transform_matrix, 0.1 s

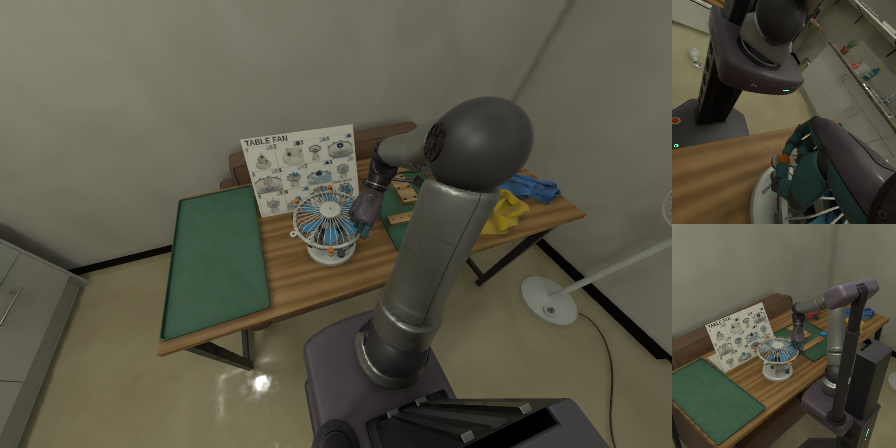R 360 -74 163, -1 4 -100, -70 71 4, 3, tips 19 34 107, 18 59 108, 7 45 63, -10 43 56, -22 42 51. Base. Camera 11 130 708, 59 -18 -79, -30 -95 0
matrix: -0.713 -0.701 -0.013 0.360 -0.701 0.712 0.039 -0.074 -0.018 0.037 -0.999 0.163; gripper: 0.003; thumb: 0.019 0.034 0.107; index: 0.018 0.059 0.108; middle: 0.007 0.045 0.063; ring: -0.010 0.043 0.056; little: -0.022 0.042 0.051
base: 0.000 0.000 0.000

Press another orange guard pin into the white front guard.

matrix: -0.716 -0.698 -0.019 0.361 -0.698 0.715 0.028 -0.072 -0.006 0.033 -0.999 0.145; gripper: 0.000; thumb: 0.022 0.058 0.089; index: 0.024 0.034 0.089
